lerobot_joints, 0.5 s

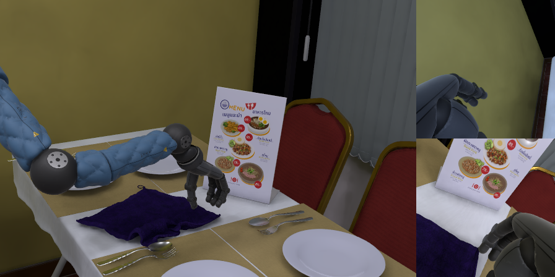R joints -30 45 55 88 51 -61 6, 260 -751 70, -2 1 -100, 74 -67 -2, 36, tips 17 20 123, 26 73 125, 6 73 124, -15 74 121. L joints 122 -4 -58 67 66 -115 63, 496 -49 576, 0 0 -100, -100 0 0, 96, tips 17 13 122, 29 -106 123, 6 -107 125, -18 -107 121. Torso joints 340. Camera -992 -969 712, 92 16 -35, 18 -98 5
{"right_j1.pos": -30.1, "right_j2.pos": 45.1, "right_j3.pos": 54.7, "right_j4.pos": 88.2, "right_j5.pos": 51.2, "right_j6.pos": -60.7, "right_j7.pos": 5.6, "right_grip.pos": 38, "right_thumb_x.pos": 16.5, "right_thumb_y.pos": 20.1, "right_thumb_z.pos": 123.5, "right_index_x.pos": 25.9, "right_index_y.pos": 73.2, "right_index_z.pos": 124.7, "right_middle_x.pos": 5.6, "right_middle_y.pos": 72.7, "right_middle_z.pos": 124.2, "right_ring_x.pos": -15.0, "right_ring_y.pos": 73.5, "right_ring_z.pos": 121.0, "left_j1.pos": 122.2, "left_j2.pos": -4.0, "left_j3.pos": -57.7, "left_j4.pos": 67.4, "left_j5.pos": 65.6, "left_j6.pos": -114.9, "left_j7.pos": 63.1, "left_grip.pos": 100, "left_thumb_x.pos": 16.9, "left_thumb_y.pos": 12.6, "left_thumb_z.pos": 122.0, "left_index_x.pos": 29.1, "left_index_y.pos": -106.0, "left_index_z.pos": 123.5, "left_middle_x.pos": 5.6, "left_middle_y.pos": -106.9, "left_middle_z.pos": 124.6, "left_ring_x.pos": -18.0, "left_ring_y.pos": -107.0, "left_ring_z.pos": 121.0, "t1.pos": 339.7}

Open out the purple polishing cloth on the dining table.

{"right_j1.pos": -23.5, "right_j2.pos": 43.6, "right_j3.pos": 50.2, "right_j4.pos": 91.4, "right_j5.pos": 31.8, "right_j6.pos": -67.8, "right_j7.pos": 31.9, "right_grip.pos": 38, "right_thumb_x.pos": 16.7, "right_thumb_y.pos": 20.2, "right_thumb_z.pos": 123.5, "right_index_x.pos": 26.2, "right_index_y.pos": 73.0, "right_index_z.pos": 124.7, "right_middle_x.pos": 5.6, "right_middle_y.pos": 72.3, "right_middle_z.pos": 124.8, "right_ring_x.pos": -15.4, "right_ring_y.pos": 73.5, "right_ring_z.pos": 121.0, "left_j1.pos": 122.2, "left_j2.pos": -4.0, "left_j3.pos": -57.7, "left_j4.pos": 67.4, "left_j5.pos": 65.6, "left_j6.pos": -114.9, "left_j7.pos": 63.1, "left_grip.pos": 100, "left_thumb_x.pos": 16.9, "left_thumb_y.pos": 12.6, "left_thumb_z.pos": 122.0, "left_index_x.pos": 29.1, "left_index_y.pos": -106.0, "left_index_z.pos": 123.5, "left_middle_x.pos": 5.6, "left_middle_y.pos": -106.9, "left_middle_z.pos": 124.6, "left_ring_x.pos": -18.0, "left_ring_y.pos": -107.0, "left_ring_z.pos": 121.0, "t1.pos": 339.7}
